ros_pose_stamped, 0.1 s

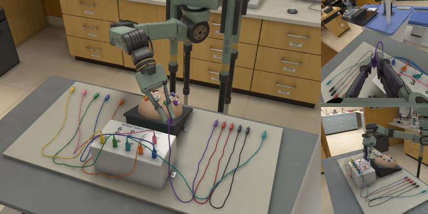R 908 130 241, 50 61 -61, 63 -74 -23, 11. Base. Camera 1649 409 896, -73 -30 -62, -37 93 -2
pose: {position: {x: 0.9079, y: 0.1299, z: 0.2407}, orientation: {x: -0.859, y: -0.261, z: -0.363, w: 0.247}}
gripper: {position: 0.0107}
base: {forward: 0.0000, left: 0.0000, turn_left: 0.000}

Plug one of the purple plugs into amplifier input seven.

pose: {position: {x: 0.9138, y: 0.0875, z: 0.2435}, orientation: {x: -0.803, y: -0.296, z: -0.451, w: 0.253}}
gripper: {position: 0.0003}
